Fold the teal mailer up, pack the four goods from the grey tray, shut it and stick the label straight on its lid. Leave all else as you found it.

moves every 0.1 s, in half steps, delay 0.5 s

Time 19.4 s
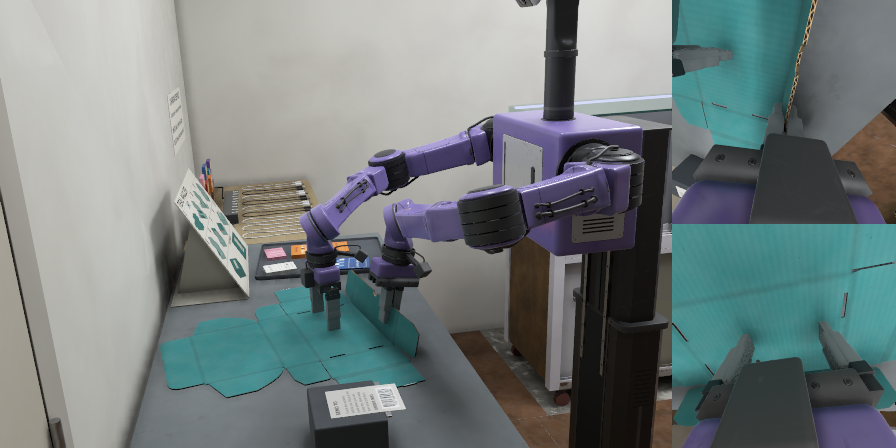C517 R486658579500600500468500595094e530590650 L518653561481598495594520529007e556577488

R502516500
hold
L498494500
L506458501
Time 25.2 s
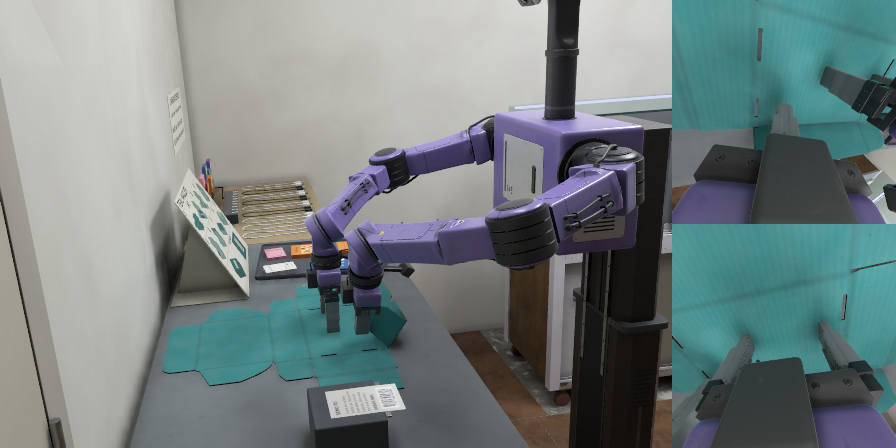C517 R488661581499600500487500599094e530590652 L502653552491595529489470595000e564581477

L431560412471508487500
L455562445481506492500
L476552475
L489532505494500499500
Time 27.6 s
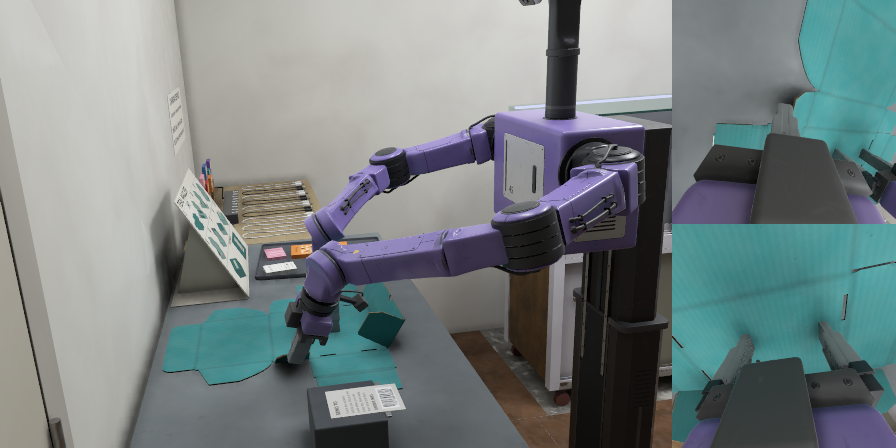C517 R489661581500600500488500599094e530590652 L472651523463590523484469594000e565582476

L483486565505510492500
L485492567503510490500
L483490565501516492500
L479490562499520492500
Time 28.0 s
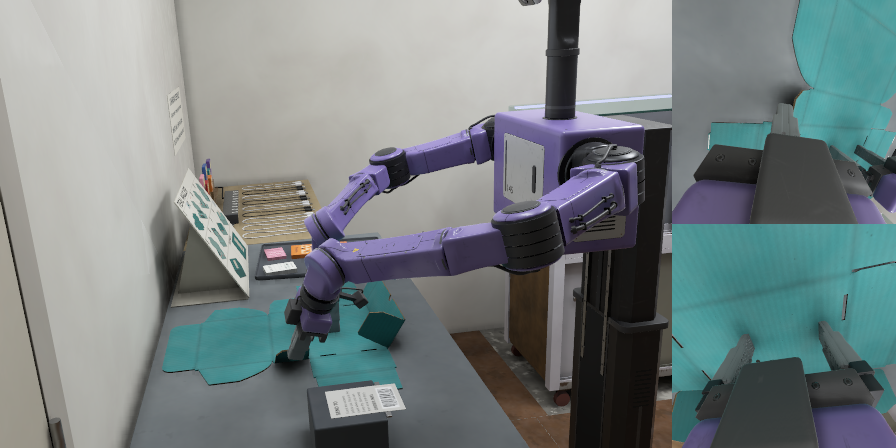C517 R489661581500600500488500599094e530590652 L472651524464590525484468593000e565582476

L479500564498518496500
L483518565e475516550
L488536561
L491548551
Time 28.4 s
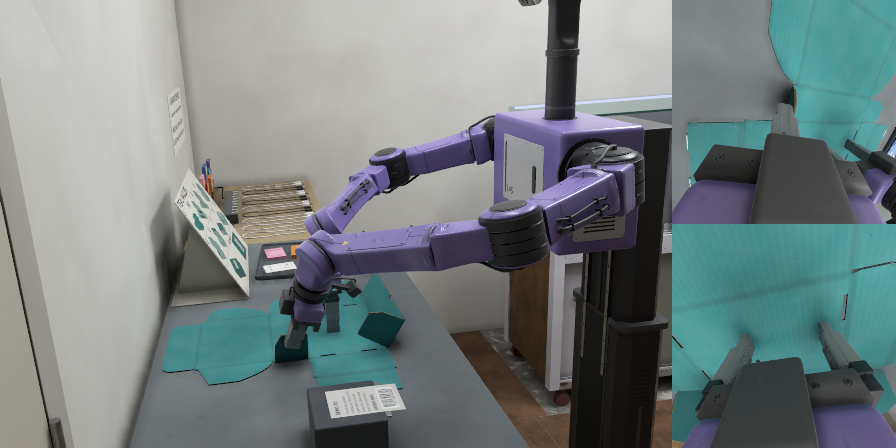C517 R489661581500600500488500599094e530590652 L470649533469591529488466593000e560582481

L494552540
L495552528
L496540516
L497524508
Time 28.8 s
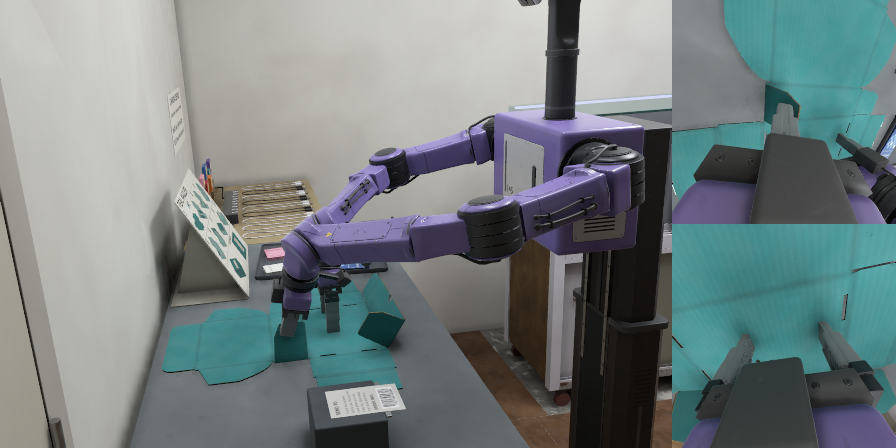C517 R489661581500600500488500599094e530590652 L467648544475592531496467594000e554582491

L498512504
hold
hold
R502508504500500500460 L498506502
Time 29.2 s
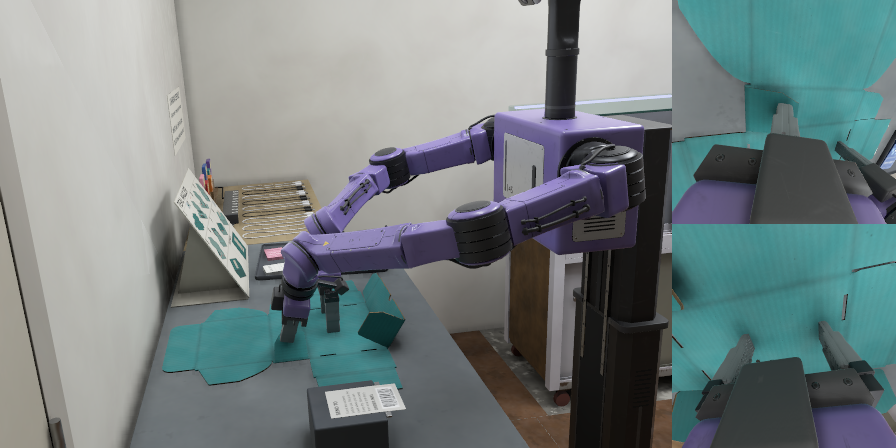C517 R489661581500600500488500599094e530590652 L466656552475592531496467594000e552587497

R508468523494500499460e503490547 L499476492
R517426548486500501460e509472591 L504440482498500496500
R536398580479498504460e522462635 L534410485482496484500
R558400601479498510460e546460662 L572408503465494470540
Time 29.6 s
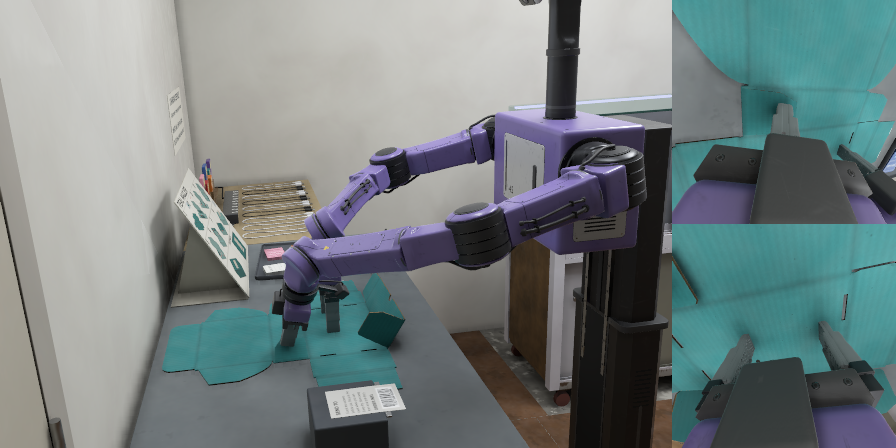C517 R489661581500600500488500599094e530590652 L466658552475592531496467594000e551587498

R575416614479498512484e569472668 L603454533458494463540
R584432617479498512500e592478664 L611510556459494466540e479468548
R599456609481498512500e611486652 L598572560469498473540e478506554
R617482595481496512500e628490640 L577606552476498481540e484532555
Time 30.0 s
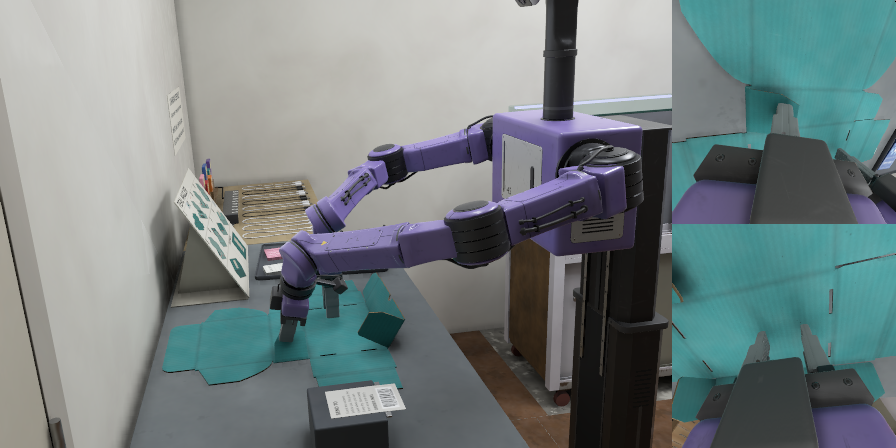C517 R490654586500600495488505599031e531588659 L466653551476592530495468595000e552585496

R626510581481496512500e642492623 L547598531487500491517e490540539
R621532571481496512500e646490602 L525570515494500495500
R585556551e606498563 L508534505
R500500498500500500500 L500500500500500500500
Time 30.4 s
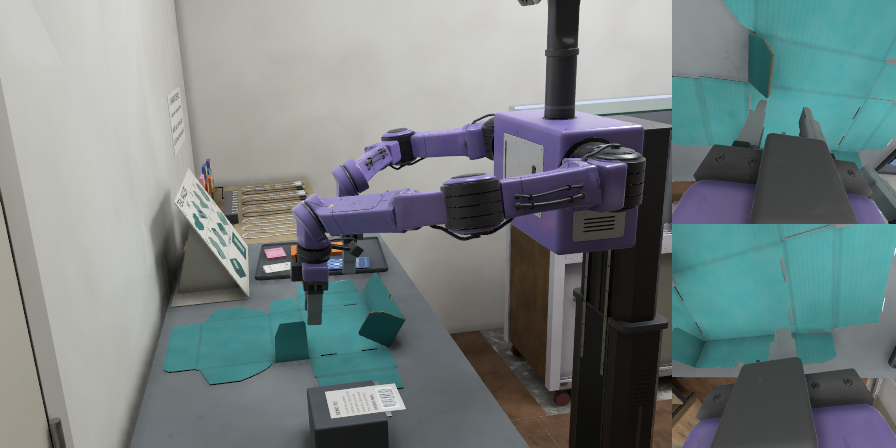C517 R502640606492598482486517598000e541583687 L482647557494599508488491599062e550575500

hold
hold
hold
R502498502
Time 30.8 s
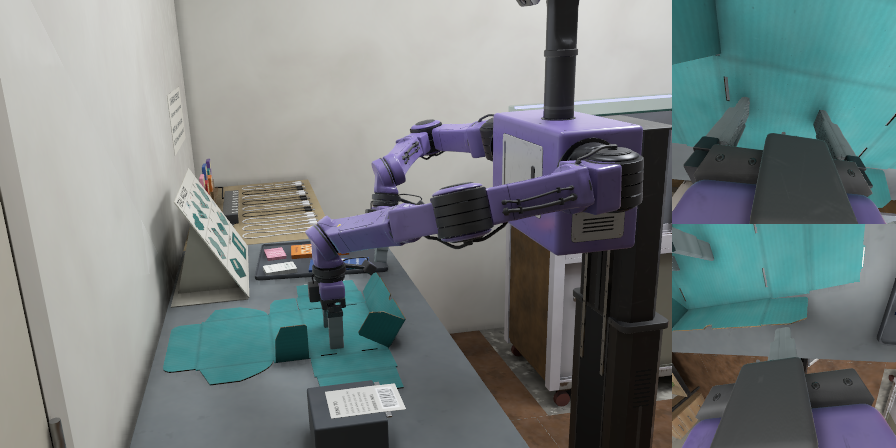C517 R523642620484594470483527595000e564581710 L490660562500600500487500599094e547580507

hold
hold
R513524507498500502500 L502504498
R538560524496498504500 L506510501
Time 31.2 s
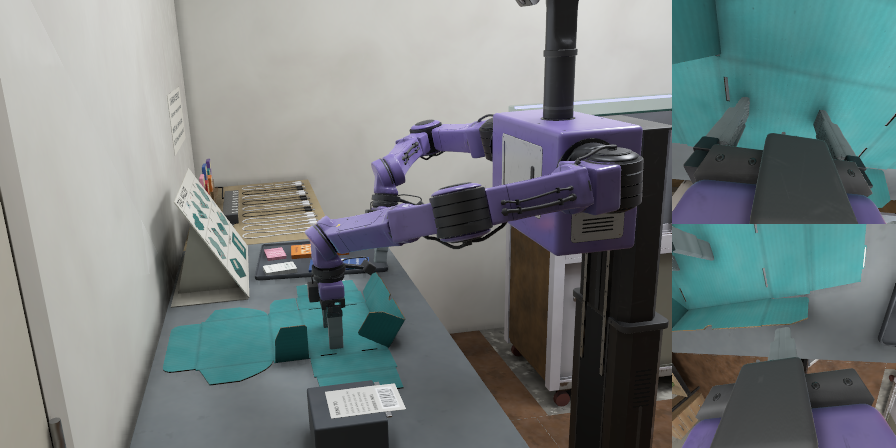C517 R520641618485595472484526595000e564581710 L489661562500600500487500599094e547580507

R545568531494498503500 L508512501
R532544521
hold
hold
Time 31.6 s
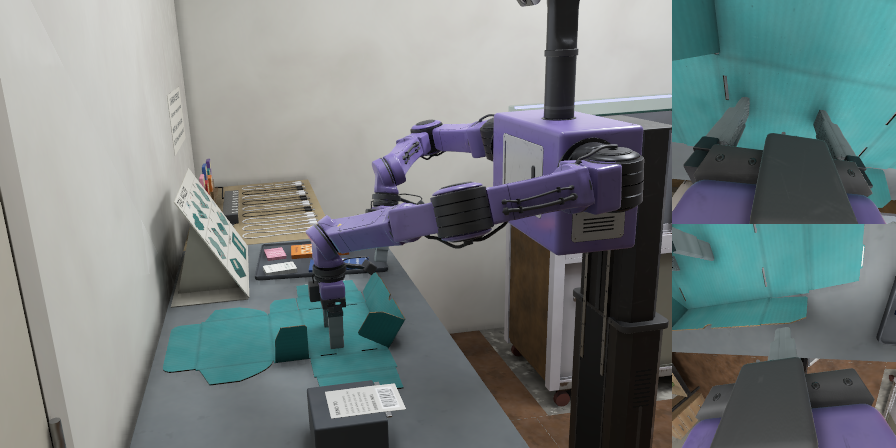C517 R520641619485595471484526595000e564581710 L490661563500600500488500599094e547580507

R498502500
hold
hold
hold
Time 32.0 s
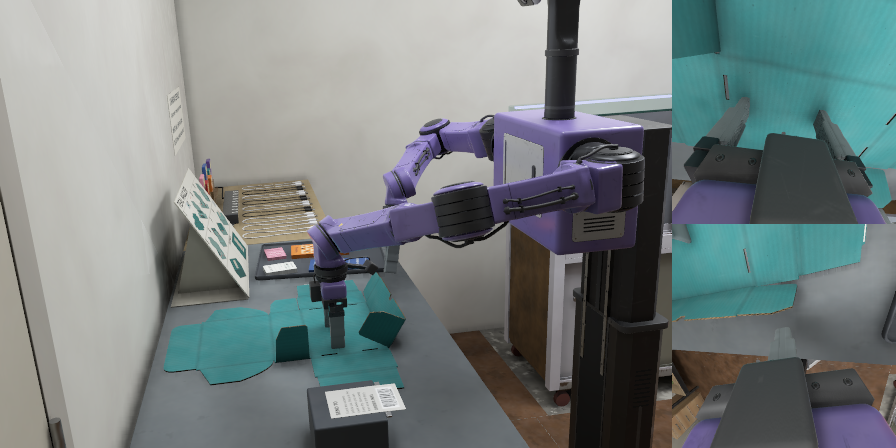C517 R527650623483593468482529594000e572582714 L490661563499600500487500599094e547580507

R496502500
hold
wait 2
R471534487
R444560478
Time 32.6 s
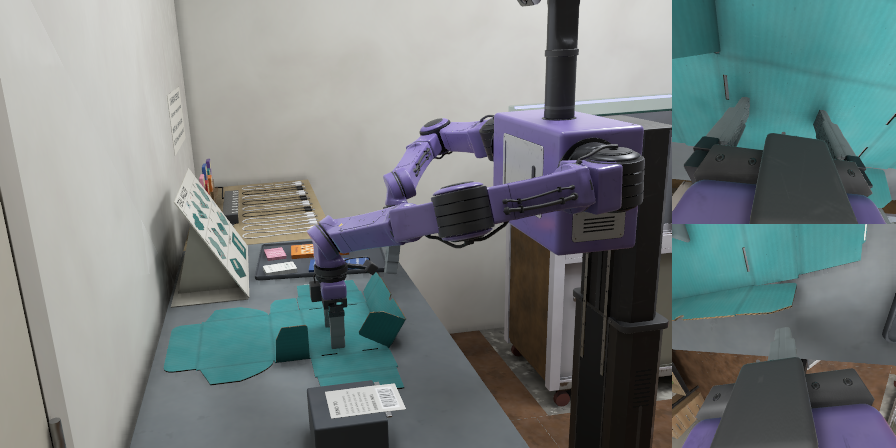C517 R527650623484593468482529594000e572582714 L490661563500600500487500599094e547580507

R422554480500500496500
R414522491503500494500
R418490494503500492500
R427474484503500492500e451504465
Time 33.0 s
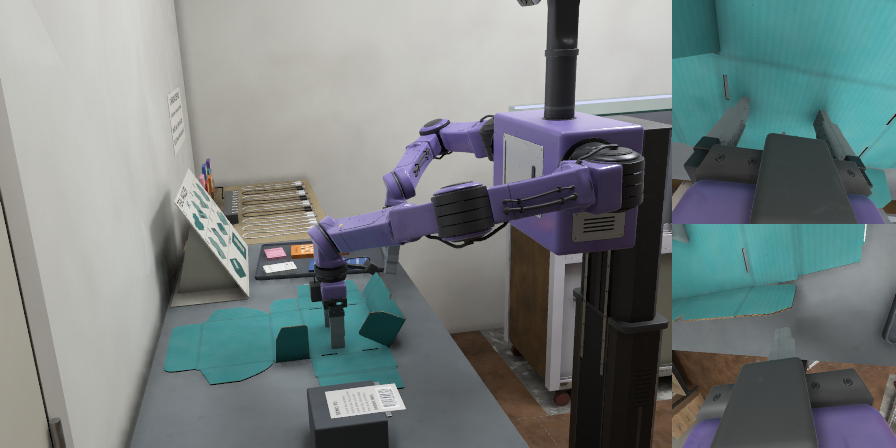C517 R526650623484593468482529594000e572582714 L490661563500600500487500599094e547580507

R435470465503500490500e444506456
R443472448503500490500e437506445
R457478433505500490500e434504437
R470486424505500492500e438502435
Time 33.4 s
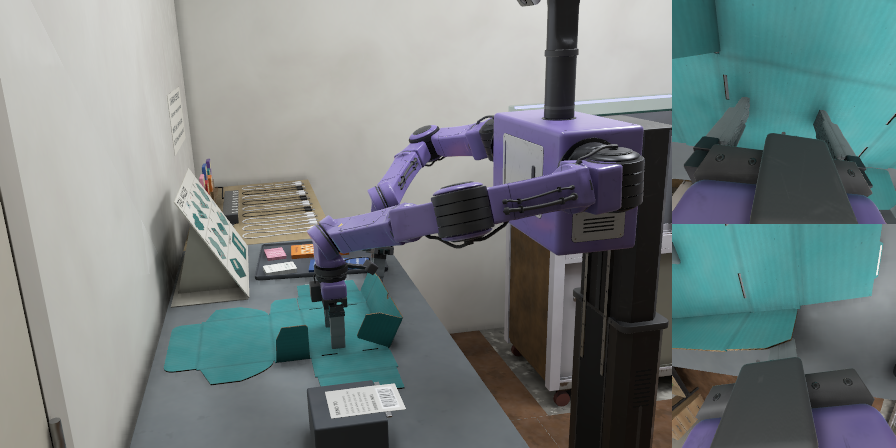C517 R515658620485594469483528594000e563586708 L491661563500600500487500599094e547580507

R488496424505500492500e446506436
R501504428503500492500e456508441
R517514433503500490500e465510448
R530520439503500490500e474512457
